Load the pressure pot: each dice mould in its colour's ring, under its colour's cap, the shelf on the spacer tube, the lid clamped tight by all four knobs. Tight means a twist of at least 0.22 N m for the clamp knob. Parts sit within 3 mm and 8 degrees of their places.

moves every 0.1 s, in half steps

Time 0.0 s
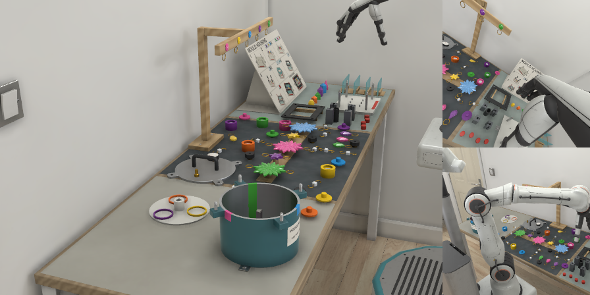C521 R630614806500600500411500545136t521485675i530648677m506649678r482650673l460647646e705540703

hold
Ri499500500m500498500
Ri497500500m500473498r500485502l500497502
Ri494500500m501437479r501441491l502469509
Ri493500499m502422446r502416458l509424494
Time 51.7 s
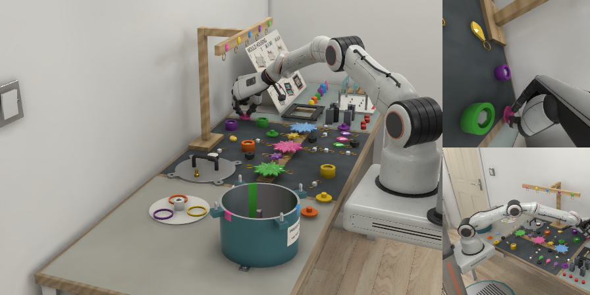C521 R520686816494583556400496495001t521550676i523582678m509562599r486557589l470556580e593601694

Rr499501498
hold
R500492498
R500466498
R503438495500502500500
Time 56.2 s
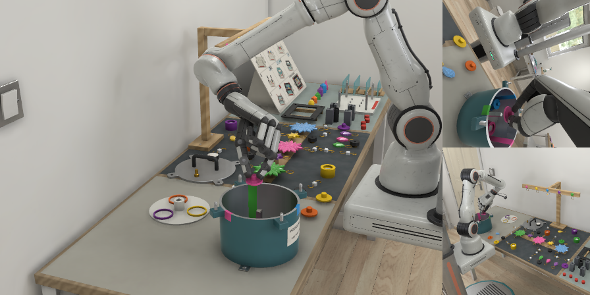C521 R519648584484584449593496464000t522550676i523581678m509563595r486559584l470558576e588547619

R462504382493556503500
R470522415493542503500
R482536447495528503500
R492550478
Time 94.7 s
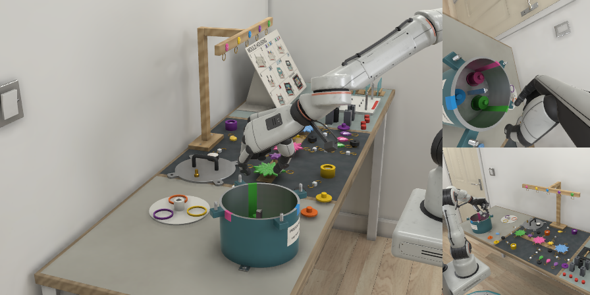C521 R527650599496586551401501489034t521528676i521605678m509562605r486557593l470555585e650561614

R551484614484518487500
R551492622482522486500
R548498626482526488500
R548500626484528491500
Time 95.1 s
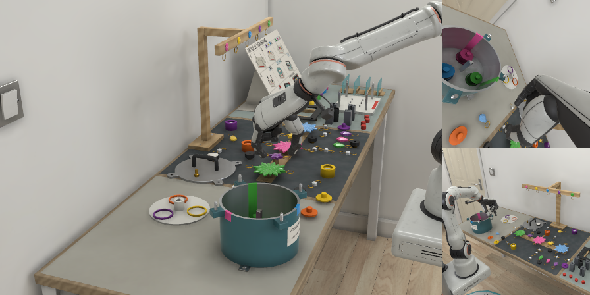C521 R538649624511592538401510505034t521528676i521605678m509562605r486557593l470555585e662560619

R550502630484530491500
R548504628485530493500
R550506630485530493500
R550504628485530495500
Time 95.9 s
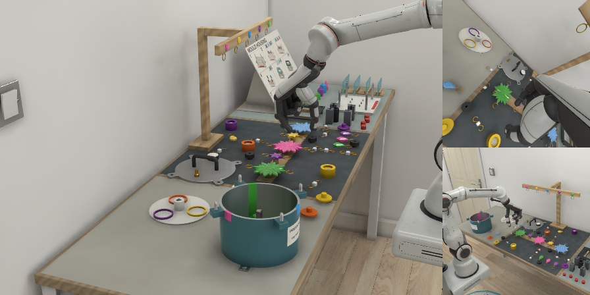C521 R558651674526596505411522540034t521528676i521605678m509562605r486557593l470555585e662560615

R550508628488522498500
R550506626490520500500
R552506629490520500500
R552508629489516502500
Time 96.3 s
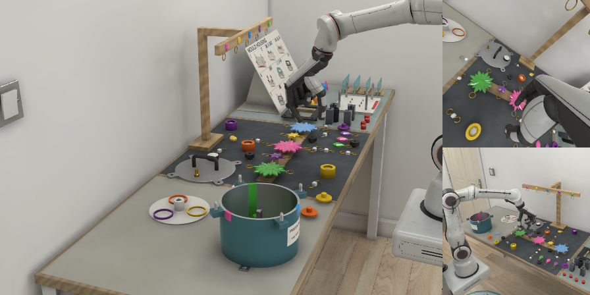C521 R570652704525596489419527552034t521528676i521605678m509562605r486557593l470555585e653560622

R550508626491512502500
R552508627493510505500
R551508624493508507500
R551508624495504507500
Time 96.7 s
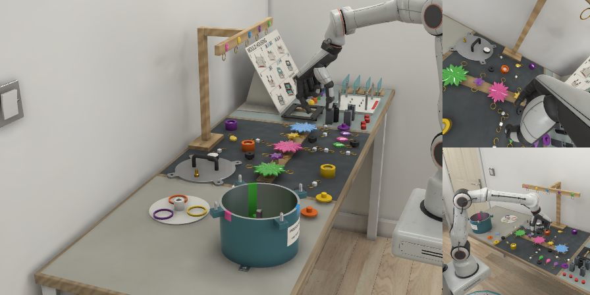C521 R580654731519596480421528555034t521528676i521605678m509562605r486557593l470555585e645563638

R549508622496502507500
R551506622498500510500
R551506624500498512500
R548508620504494513500
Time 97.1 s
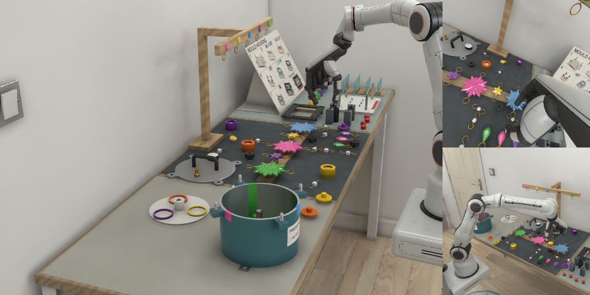C521 R590655758512597477418522553034t521528676i521605678m509562605r486557593l470555585e643572659

R550508620506492513500
R548508616507492514500
R550510618511492516500
R547512613515490517500
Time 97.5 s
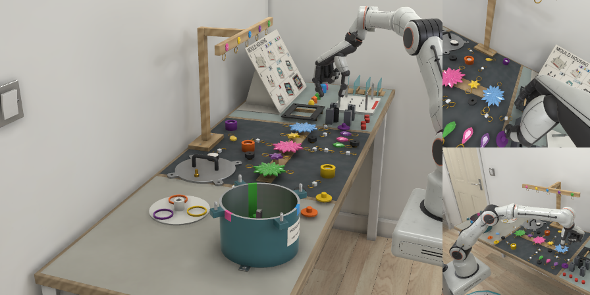C521 R600658785502599483413510548034t521528676i521605678m509562605r486557593l470555585e646586680

R546518609519488516500
R539524593520488514500
R530534573518490510500
R518542544513494507500
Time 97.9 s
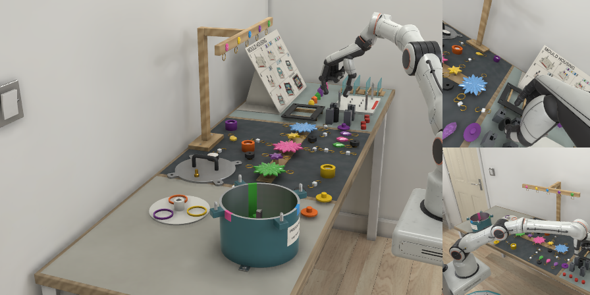C521 R607663803495600494409498542034t521528676i521605678m509562605r486557593l470555585e651606695

R506548520
R499542504
R496524497
R498506498
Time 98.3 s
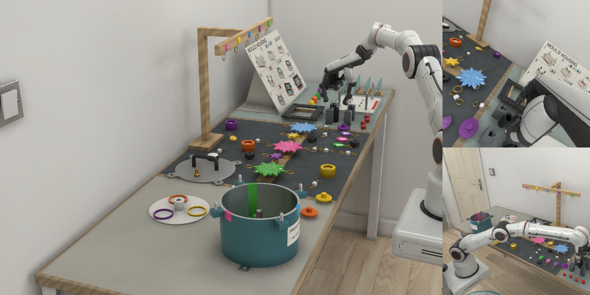C521 R608672806493600496409495541034t521528676i521605678m509562605r486557593l470555585e652609697

hold
hold
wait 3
R499496494
hold
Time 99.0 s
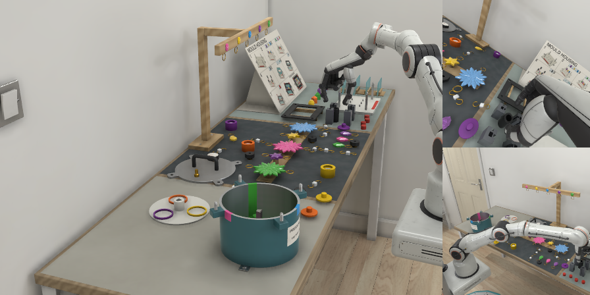C521 R608672806493600496409495541034t521528676i521605678m509562605r486557593l470555585e652608696

hold
hold
R500516498502500500500t500505500i500495500
R500534498t500510500i500490500
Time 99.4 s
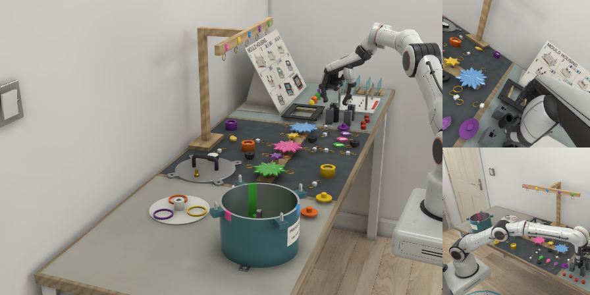C521 R608673806493600497409495541033t521529676i521604678m509562605r486557593l470555585e652607696

R501536496t500511500i500489500
R500526498t500510500i500488500
R502514498i500493500
Rt500502499i500496499m500500499r500500499l500500499
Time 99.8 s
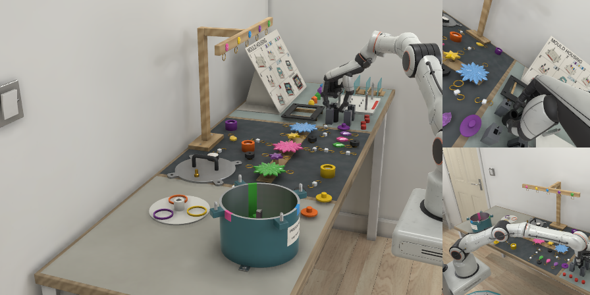C521 R608680806493600497409495541014t521541676i522591678m509562605r486557593l470555585e652608696

Rt500499500i500498500m500500501r500500501l501500500
Rt500499500
Rt500505499i500494499m500500499r500500499l500500499
Rt501510498i501490497m500499495r500500496l500500496
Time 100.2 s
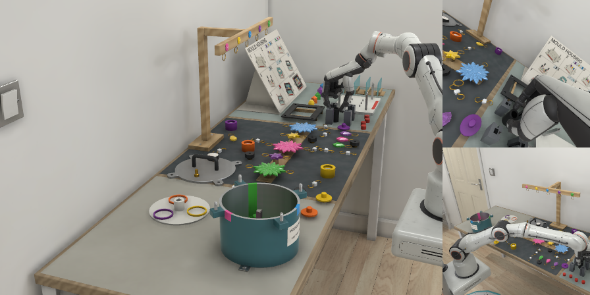C521 R608679806493600497409495541013t521541676i522589678m509562606r486557594l470555584e652608696

Rt501513497i502488496l501500496
Rm500500495r500500496l501501496
Rm500500495r500500496l501501496
R500498498500500502500i501491498r500500496
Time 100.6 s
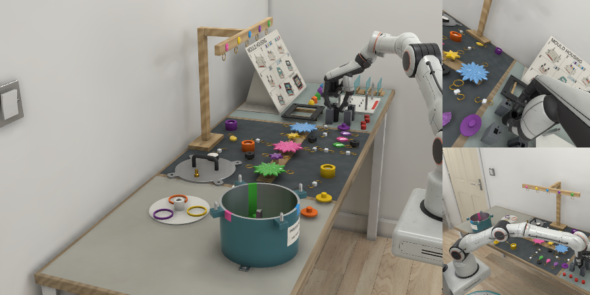C521 R608679806493600497409495541011t521542676i522587677m509562599r486557588l470556579e652608696

Rm500500496r500501496l501501497
Rm500500496r500501496l500501497
R501492496
R500468498m500500496r499501496l500501497
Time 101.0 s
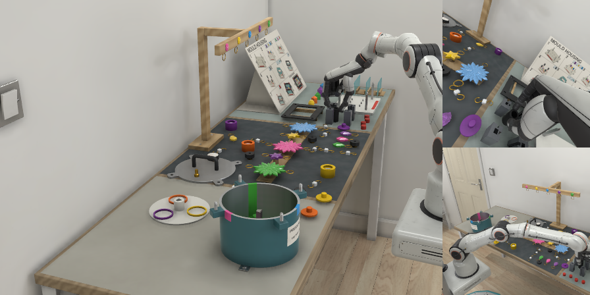C521 R608679806492600497409494541011t521543676i522587678m509562595r486558584l470557576e652608696

R502440500m500501496l500501497
R502420500
R501418494t502511498m500501497r500502498l500501499
R492430478500496500500
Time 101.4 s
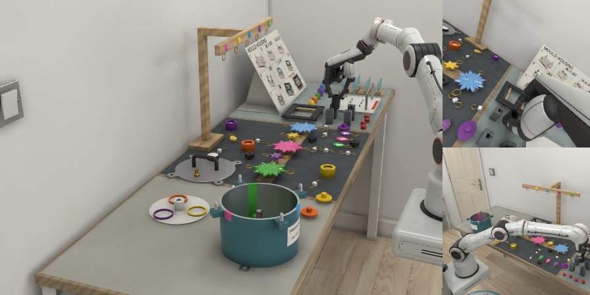C521 R608667806492600497409494541011t521543676i522587678m510563591r486558581l469559573e652607696

R482444460500490498500
R470460435498486498500m500501500r499502499
R462466413498482500500
R455472397500482500500
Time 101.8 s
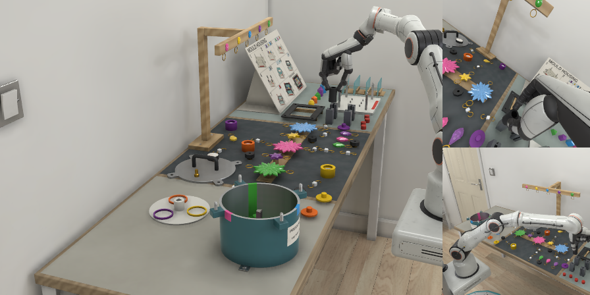C521 R603656796493600497406495533011t521543676i522588678m510563589r486561580l469559572e650594687

R451478388500482500500
R450482382498484500500
R450484380498484500500
R451484378498486500500
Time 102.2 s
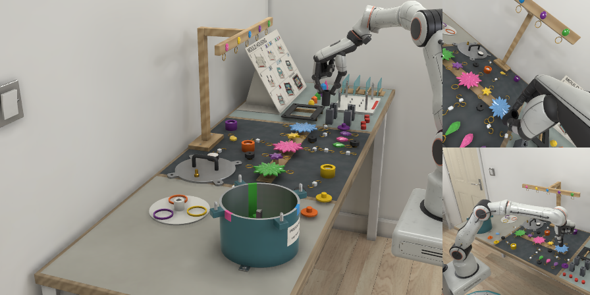C521 R592651768494600497402494520011t521543676i522588678m510564589r485561579l469559572e648576668

R450486380496488499500
R450488380496488499500
R450490380498488502500
R452488380498488502500
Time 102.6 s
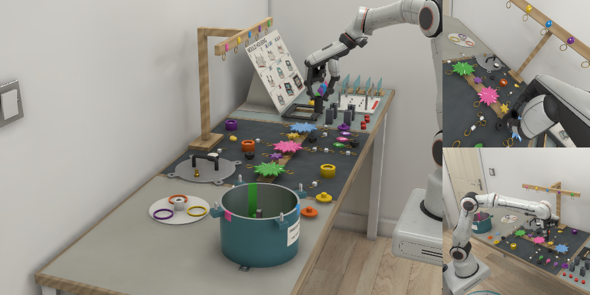C521 R581649742494600496401494511011t521543676i522588678m510564589r485561579l469559572e648567649

R454488381498488500500
R450488380498488500500
R451490378498488500500
R454490383496488501500
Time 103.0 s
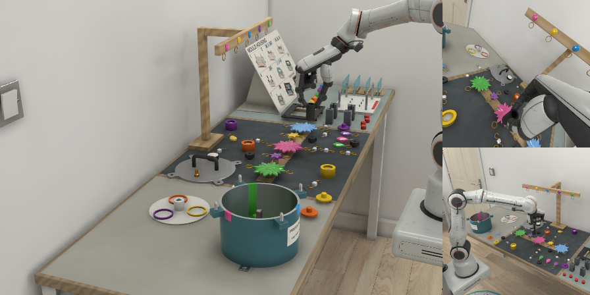C521 R572647719495600496400495504011t521543676i522588678m510564589r485561579l469559572e650562632

R454490383496488501500
R454490383498486500500
R453490376498486500500
R455490377498486502500
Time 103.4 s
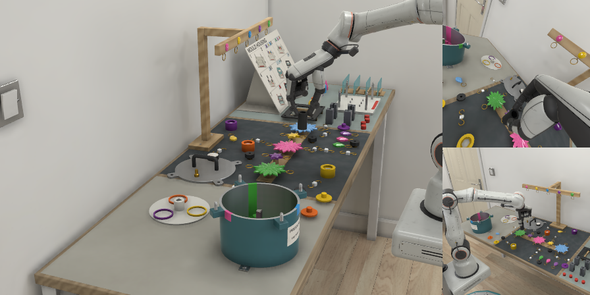C521 R561645690496600495400496493011t521543676i522588678m510564589r485561579l469559572e656560619

R456490381498484502500
R456490383498484502500t503511497
R455490379498484502500
R457492379498484502500
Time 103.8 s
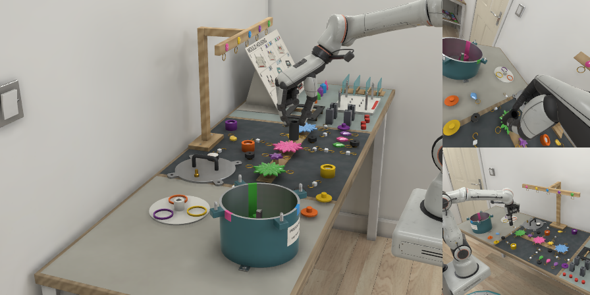C521 R551643664497600495402496481011t522543676i522588678m510564589r485561579l469559572e662560613

R457492379496482501500
R455490377495482503500
R456490381497484504500
R459492380498484502500
